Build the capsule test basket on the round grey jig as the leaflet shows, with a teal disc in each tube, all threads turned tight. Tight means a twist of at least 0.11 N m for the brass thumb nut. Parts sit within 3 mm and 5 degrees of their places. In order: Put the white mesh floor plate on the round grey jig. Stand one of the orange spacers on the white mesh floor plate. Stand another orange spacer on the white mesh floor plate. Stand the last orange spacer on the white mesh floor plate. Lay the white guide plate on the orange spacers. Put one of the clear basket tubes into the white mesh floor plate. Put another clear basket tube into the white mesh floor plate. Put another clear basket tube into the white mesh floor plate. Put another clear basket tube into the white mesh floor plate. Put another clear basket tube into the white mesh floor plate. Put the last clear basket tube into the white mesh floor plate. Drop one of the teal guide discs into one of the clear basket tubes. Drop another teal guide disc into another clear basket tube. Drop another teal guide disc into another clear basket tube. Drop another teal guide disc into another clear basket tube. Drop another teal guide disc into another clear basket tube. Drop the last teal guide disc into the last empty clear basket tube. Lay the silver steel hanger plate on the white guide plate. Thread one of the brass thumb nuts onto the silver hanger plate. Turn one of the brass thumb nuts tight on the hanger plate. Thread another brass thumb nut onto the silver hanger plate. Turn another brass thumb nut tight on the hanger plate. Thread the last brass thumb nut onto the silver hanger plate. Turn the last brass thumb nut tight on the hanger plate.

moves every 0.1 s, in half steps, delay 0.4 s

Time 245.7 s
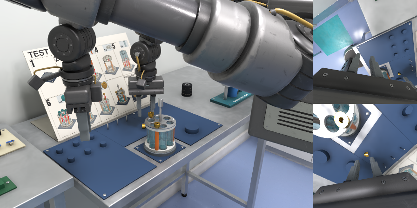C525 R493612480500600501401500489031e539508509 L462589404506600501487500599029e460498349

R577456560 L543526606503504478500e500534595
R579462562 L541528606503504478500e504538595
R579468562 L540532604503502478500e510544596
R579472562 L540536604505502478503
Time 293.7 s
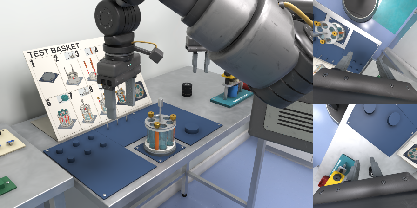C525 R540589517500600500401500489031e588492545 L480579412500600500456500410071e468481359

hold
hold
hold
hold
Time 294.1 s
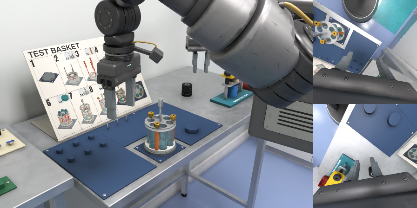C525 R540589517500600500401500489031e588492545 L480579412500600500456500410071e468481359

done
